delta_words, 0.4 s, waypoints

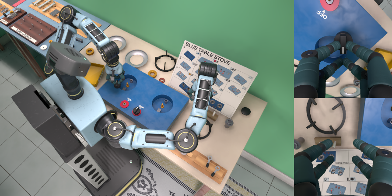R 227 954 585, 0 100 0, -81 0 59, 36, tips 19 -26 131, 19 26 131, -19 26 131, -19 -26 131. L -191 953 712, 0 100 1, -100 0 -1, 7, tips 19 11 131, 19 -11 131, -19 -5 130, -19 6 130. Base. Camera 1120, -3 85 53, 100 3 0

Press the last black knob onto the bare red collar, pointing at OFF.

R right 0 tipaway 0 open 1t500499500i500500500m500500500r500500500 L right 42 down 28 near 76 tipnear 1 cw 34 close 7t500490496i500517492m500514493r500487493
